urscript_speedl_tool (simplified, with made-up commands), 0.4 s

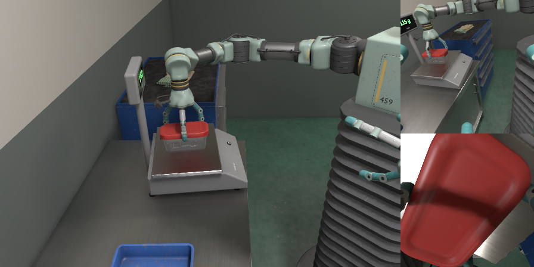R -88 582 1026, 2 100 -7, -6 7 100, 125, tips 0 -72 147, 61 34 147, -61 34 147. L 343 382 591, -37 16 91, 85 -33 40, 142, tips 0 82 147, 71 -41 147, -71 -41 147. Camera 1613, -3 51 86, 100 5 0

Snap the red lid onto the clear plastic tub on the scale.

right: speedl(in_tool([-0.002, 0.003, 0.008, -0.10, 0.03, 0.00]), a=5)
right: rq_move(57)
right: set_thumb([0.000, 0.000, 0.000])
right: set_index([0.000, 0.000, 0.000])
right: set_middle([0.000, 0.000, 0.000])
left: speedl(in_tool([0.000, -0.001, -0.001, 0.00, 0.00, 0.00]), a=5)
left: rq_move(0)
left: set_thumb([0.000, 0.000, 0.000])
left: set_index([0.000, 0.000, 0.000])
left: set_middle([0.000, 0.000, 0.000])
